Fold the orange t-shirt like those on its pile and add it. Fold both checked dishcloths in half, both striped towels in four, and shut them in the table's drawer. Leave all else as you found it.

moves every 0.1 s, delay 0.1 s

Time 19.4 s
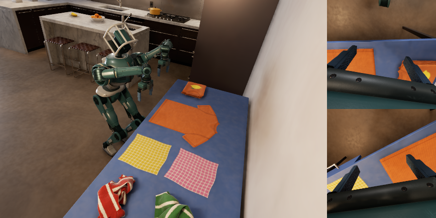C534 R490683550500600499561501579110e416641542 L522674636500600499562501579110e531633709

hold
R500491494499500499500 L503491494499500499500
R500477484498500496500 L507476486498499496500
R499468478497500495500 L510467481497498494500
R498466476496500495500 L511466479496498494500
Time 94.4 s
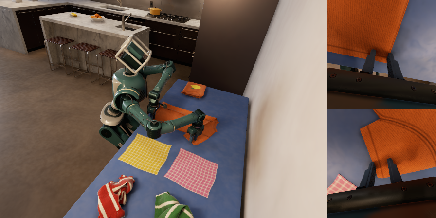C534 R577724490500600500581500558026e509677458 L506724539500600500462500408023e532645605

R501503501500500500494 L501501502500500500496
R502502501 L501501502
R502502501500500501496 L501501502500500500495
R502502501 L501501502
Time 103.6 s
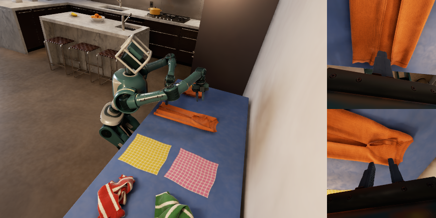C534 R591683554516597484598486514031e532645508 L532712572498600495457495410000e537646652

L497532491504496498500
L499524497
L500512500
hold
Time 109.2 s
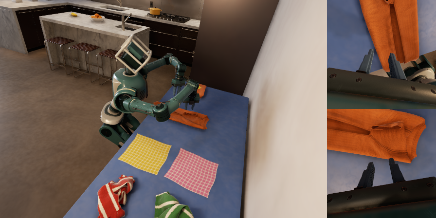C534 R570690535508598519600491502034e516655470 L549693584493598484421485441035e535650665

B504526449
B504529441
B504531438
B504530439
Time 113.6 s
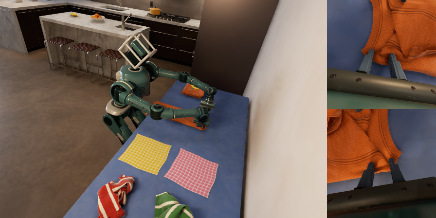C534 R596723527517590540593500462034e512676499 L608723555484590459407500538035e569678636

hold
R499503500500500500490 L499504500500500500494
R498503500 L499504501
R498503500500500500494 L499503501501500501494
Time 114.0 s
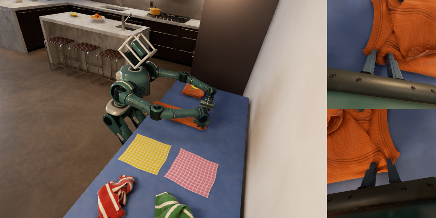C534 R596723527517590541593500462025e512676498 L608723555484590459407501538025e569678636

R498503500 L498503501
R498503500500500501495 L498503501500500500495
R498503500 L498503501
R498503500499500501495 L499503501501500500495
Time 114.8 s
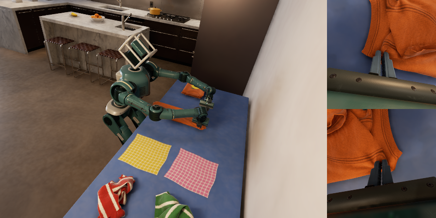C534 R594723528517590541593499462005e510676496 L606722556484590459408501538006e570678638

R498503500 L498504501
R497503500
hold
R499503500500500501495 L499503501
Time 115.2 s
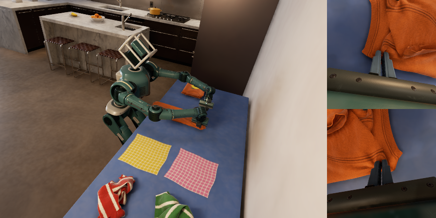C534 R594723528517590541592499462005e509676495 L606723556484590459408501538006e570678639

hold
hold
hold
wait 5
R501500500499500502510
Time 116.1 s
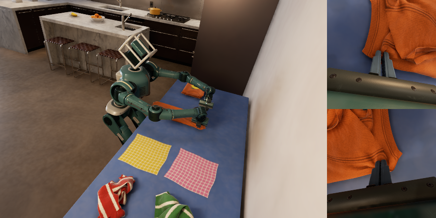C534 R594723528517590541592500462001e509676495 L605722556484590459408501538006e570678640

R502497500499500503518
R502494500499500503500
R502493499498500503526
R504495499498500503500
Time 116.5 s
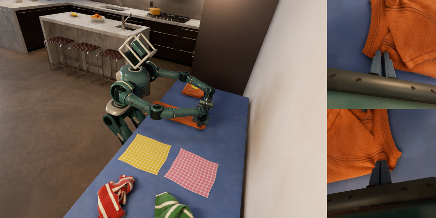C534 R594721528514591539592503462005e511675498 L605722556484590459408501538006e570678640

R505498498498500504525
R505500498498500504500
R505500499498499504514
R505500499498499504500
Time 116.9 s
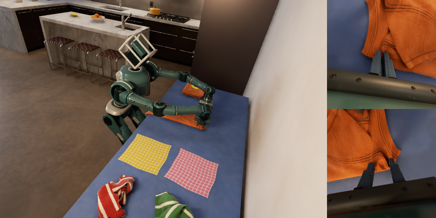C534 R596720527508593537592507462039e515673504 L605722556484590459408501538006e570678640

R504500500499500503500
R502502500499500502500
R501505499
R500507500
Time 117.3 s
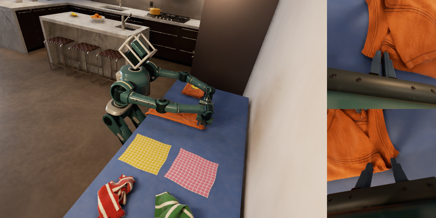C534 R597720527504593535592510462042e520673513 L605722556484590459408501538006e570678640

R500508500
R500507499
R501506500
R500504500
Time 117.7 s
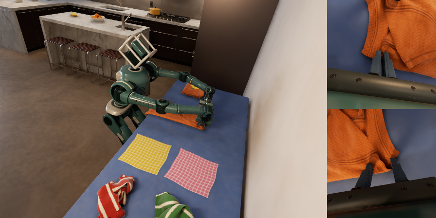C534 R597723527504593535592510462042e520674513 L605722556484590459408501538005e570678640

hold
hold
R499504500500500501494
R498504500500500501490
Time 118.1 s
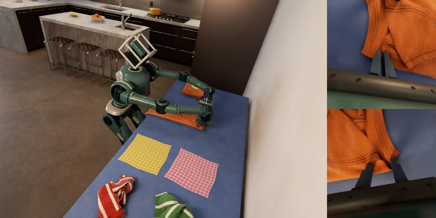C534 R597723527504594535592510462042e520674512 L605722556484590459408501538005e570678640

R498504501
R498504501500501501493
R498504501
R497503501500500500495
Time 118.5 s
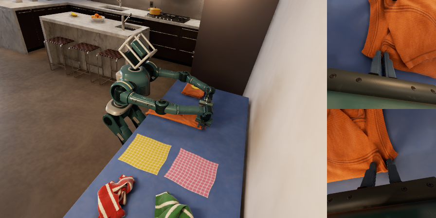C534 R597723527504594535592510462025e519674511 L605722556484590459408501538005e570678640

R497503501
R498503501501500501493
R498503501
R497503501500500501495
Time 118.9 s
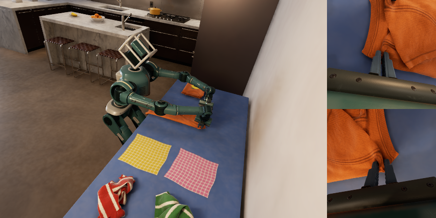C534 R596723527504593535592510462015e518674509 L605722556484590459408501538005e570678640

hold
R498503500500500500497
R498503501
R497503501
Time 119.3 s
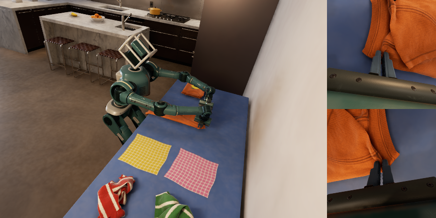C534 R595723528505593535592510462007e517674507 L605722556484590459408501538005e570678640

hold
R498503500500500501500
hold
hold
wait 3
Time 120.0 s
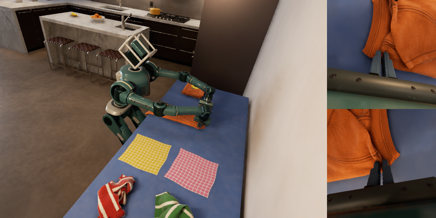C534 R594723528504593535592510462007e516674506 L605722556484590459408501538005e570678640

R499498500500500498500 L500498501501500499500
R499493500500500496500 L499491501501500498500
R498487501500500493500 L498482501501500496500
R497481502500500491495 L497476501500500495500
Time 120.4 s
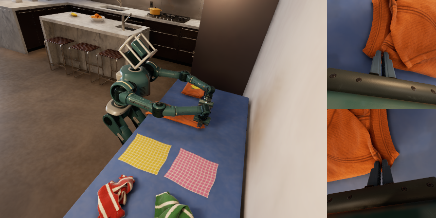C534 R594721528508593535592506462006e515674503 L605720557486590460408502538005e570677640

R495477501500500489500e481487474 L494473502499500494500e500483514
R493474502500500488500 L492472503497500493500
R490471503499500488500 L490472504496500492500
R488470504499500489500 L488473504495500491500
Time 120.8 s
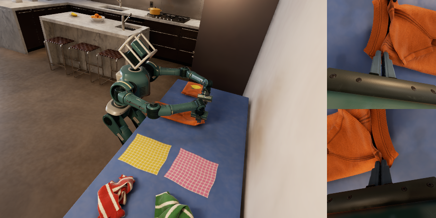C534 R591711529524591534592490462002e506669492 L602708558495590457408513538005e570670646

R487472505498499489500 L487476505495501490500
R486474506498499489500 L487478505495501490500
R486477506497500489500 L488480504495500491500
R486479505496500489500 L488482504496500491500
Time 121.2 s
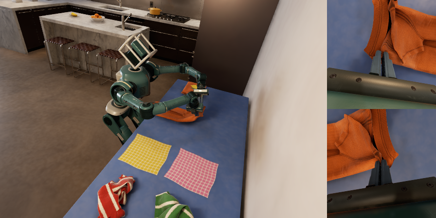C534 R585699531539587531589473463002e497664484 L596697560508586450412529537005e570666657

R488482505496500490500 L489485504497500491500
R489486504497500491500 L490487504497500492500
R491490503498500493500 L492492503498500494500
R494494503498500495500 L494495502498500496500
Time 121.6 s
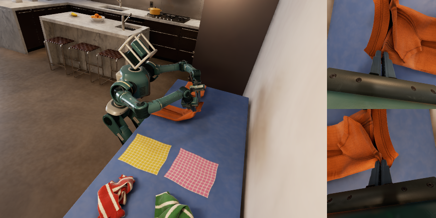C534 R580691533552582526584458465002e489661479 L592691562518581445416542535005e568663664

R497497501499500497500 L497497501499500498500
hold
R500500500
hold
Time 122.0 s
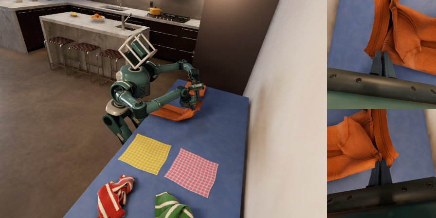C534 R579690534555580525582455466002e487660478 L591690563521580444417545534005e568663666

hold
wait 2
R496496501499500498500 L495497502499500497500
R491492503498500495500 L491493503498500494500
R487489505497500493500 L488489505497500493500
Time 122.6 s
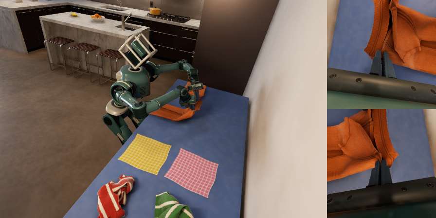C534 R578689535556579524581453466002e486660478 L589689563523579443419548534005e568663667

R487490505497500492500 L487489505497500493500
R488490504498500493500 L487490504498500493500
R489491504498500495500 L489491503498500495500
R494495502499500497500 L494495502499500497500
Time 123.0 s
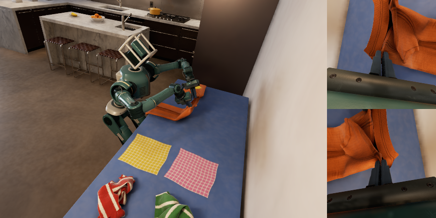C534 R572684537564574521576443468002e481658475 L584685565531574440424557531005e566661671

hold
hold
hold
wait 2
B494500500
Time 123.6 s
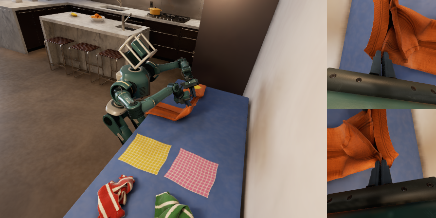C534 R571684537565573521575441469002e480658475 L583684566532573439425559531005e566661672

B483500500
B468500500
B456500500
B447500500
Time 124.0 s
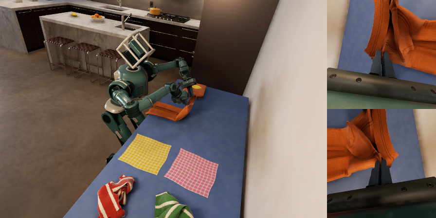C534 R565684540565573521575442469002e474658478 L577684568532573440425559531005e559661675

B442500499
B440500499
B443500500
B449500500
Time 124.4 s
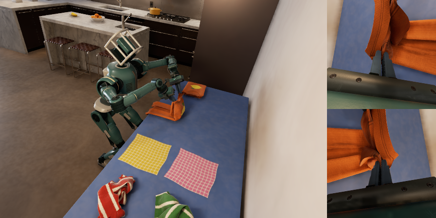C534 R541684549565573521575441469002e450658487 L553684578532573439425559531005e536661684

R501501500 B458500500
B471500500
B485500500
hold
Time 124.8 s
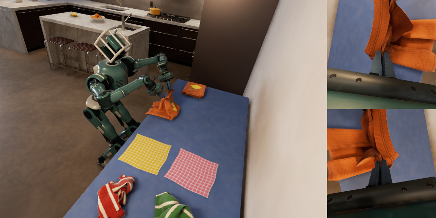C534 R523684557566573520575441469002e433658495 L535684585532573439425559531005e519661692

hold
hold
hold
hold
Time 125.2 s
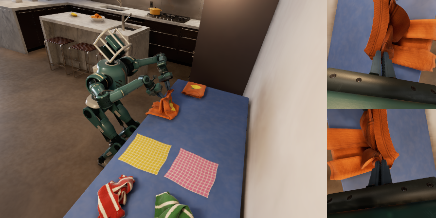C534 R523684557565573521575442469002e432658495 L535684586532573439425559531005e518661692

hold
hold
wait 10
R505497500500500499500 L505497500500500499500
R510494499499500498500 L510494500
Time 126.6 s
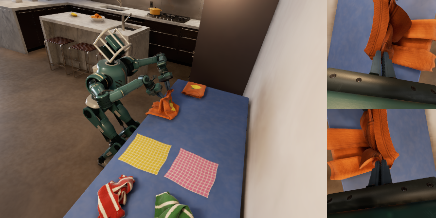C534 R523684557566573520575441469002e432658495 L535684586532573439425559531005e518661692

R514493500499500498500 L515492500499500498500
R518492500499500497500 L518492500498500497500
R521493500499500496500 L521494501498500497500
R522496500498500496500 L522496501499500497500
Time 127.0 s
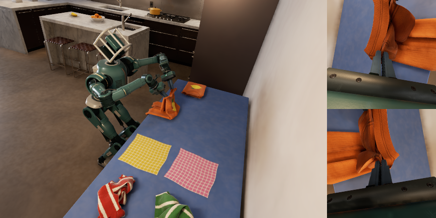C534 R530681557568571519573438470002e436657497 L542681585535570438427562530005e518661692

R524500501498500497500 L524499502499500496500
R525503503499500497500 L524503503499500496500
R520507503499500497500 L521507504499499497500
R513510501499500497500 L514510502499500498500
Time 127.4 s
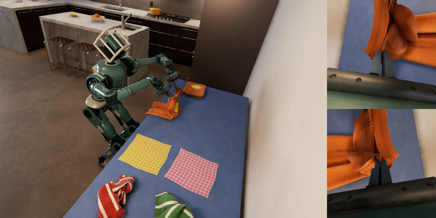C534 R541681557571568518570434472002e442658501 L552681586538568437431566529005e518663692

R506513501499500497500 L505514501499500498500
R501516501499500497500 L500516501499500497500
R497515501 L497515501
R495513502500500499500 L496513501499500499500
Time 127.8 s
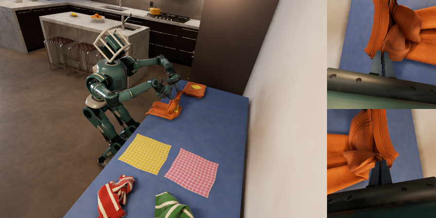C534 R543687558574565517567431473002e444661501 L555687586540565436433569528005e518666694

R497507501 L497508501
R499502500
hold
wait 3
R501500499
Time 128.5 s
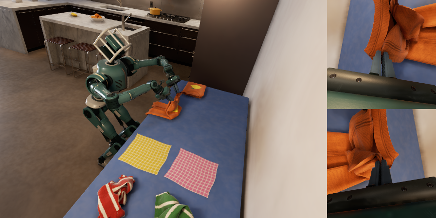C534 R542690558574565517567431473002e443663500 L554690587541565435433569527005e518668695

hold
L501500499
hold
L500500500
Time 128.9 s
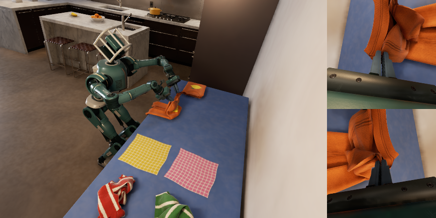C534 R542690558574565517567431473002e443663500 L554690587541565435433569527005e518668695

hold
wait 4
R495499501 L495498501500500499500
R489498502499500499500e493495496 L489497502
R483496503499500498500 L484497503500500499500
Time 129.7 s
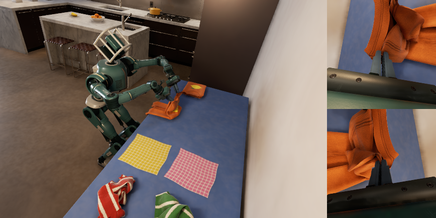C534 R541690558574565517567431473002e443663500 L553689587541564435434570527005e518668695

R480496504 L480497504500500499500
R476498504500500499500 L476498504499500498500e496496507
R473499504499500498500 L473499504e496496507
R472502504499500498500 L471502504499500498500e496498507
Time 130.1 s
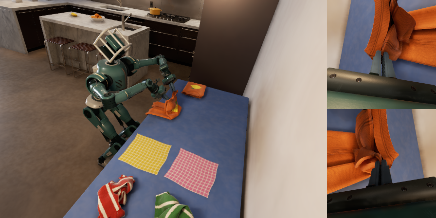C534 R532688560576563517565429473002e438661497 L544688589542563435435571527005e517667698

R472505504500500498500 L471504503
R472509503500500498500 L473509503500500499500
R472513503499500499500 L473514503500500498500
R474517503499500499500 L474517503499500498500
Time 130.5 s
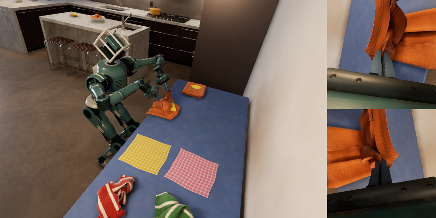C534 R520691562578561516563427474002e430663493 L532690591544561434437573526005e516667701

R477518502499500499500e489508494 L477518503
R478520502499500499500e490507495 L478520503
R479523503 L479522503500500499500
R483525502500500499500 L483524503
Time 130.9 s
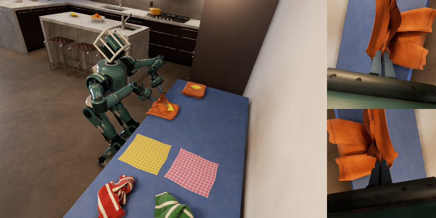C534 R509698563579560515561425475002e425666491 L521698593545560434438575525005e516671702

R486525501 L487525503
R490523501 L490523502
R493520501 L492521501
R496517500 L496517501
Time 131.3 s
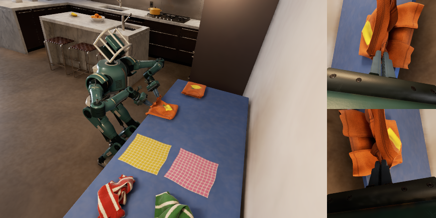C534 R503709564579559515561425475002e423673490 L515709594546559434439575525005e516677701

R497513500 L498513501e500505502
R498507500 L499506501e500500502
hold
L500500500
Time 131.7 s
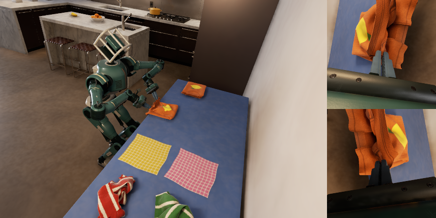C534 R501715564579559515561425475002e422677489 L514715595546559434439575525005e516680701

hold
L500500500500500499500
hold
hold
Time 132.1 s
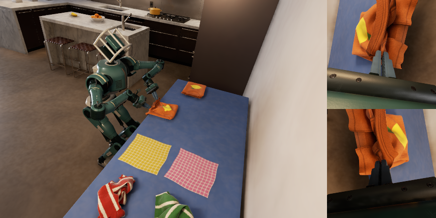C534 R501715564579559515561425475002e422677489 L514715595546559434439575525005e516680701

hold
R500500500500500500510 L500500500500500500503
R500500500500500500506
R500500500500500500508 L500501500500500500509
R500501500 L499501500
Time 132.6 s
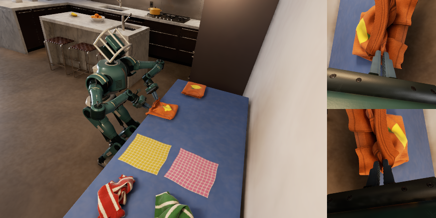C534 R501715564579559515561425475007e422677489 L514715595546559434440576525006e516680701

R499501500500500500509 L499501501500500500506
R499501500
R499501500
hold
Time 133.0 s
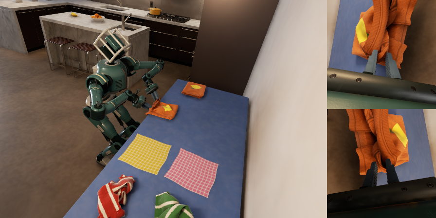C534 R501715564579559515561425475020e422677489 L514715595546559434440576525020e516680701

hold
hold
hold
B494500500
B480500500
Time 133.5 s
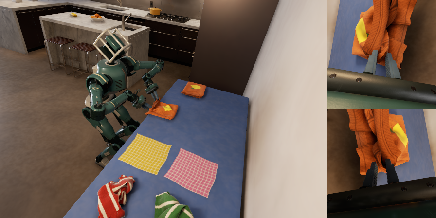C534 R501715564579559515561425475020e422677489 L513715595546559434440576525020e516680701

B464500500
L497499501 B453500500
B449500500
B453500500
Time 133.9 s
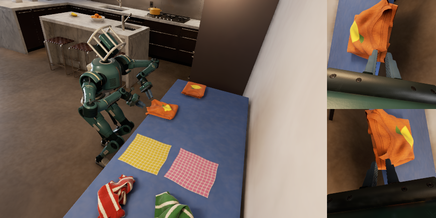C534 R486715571579559515561425475020e409677495 L498715601546559434440576525020e503680706

B464500500
B480500500
hold
hold
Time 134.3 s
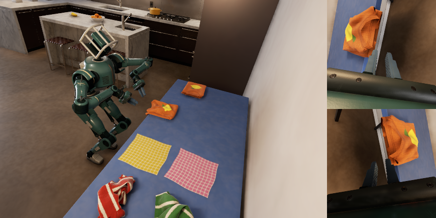C534 R473715576579559515561425475020e394677501 L485715607547559434440576525020e488680713

hold
hold
hold
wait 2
R503501498500499499516 L504501499499501500516
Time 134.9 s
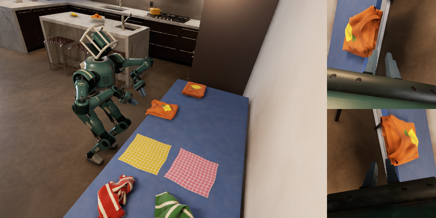C534 R474715576579559515561425475020e395677501 L486715606546559434440576525020e489680713

R507503497501498498533 L508503498498502499533
R509504496501497498500 L509504497497503499500
R508503497501497498538 L509504497497503499537
R508503497502498497500 L509504498497503499500
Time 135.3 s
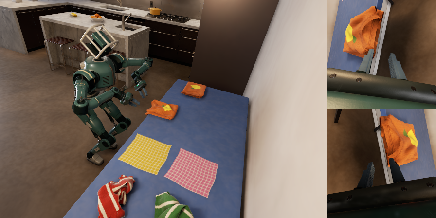C534 R476716575580557518560424476039e393678500 L489716605545557431441577525040e487682715

R508504497502498497537 L508503497497503499536
R509504497501497498500 L508503497498502500500
R509503497501497498522 L509504497498502499522
R509504497500499497500 L509505497498502498500
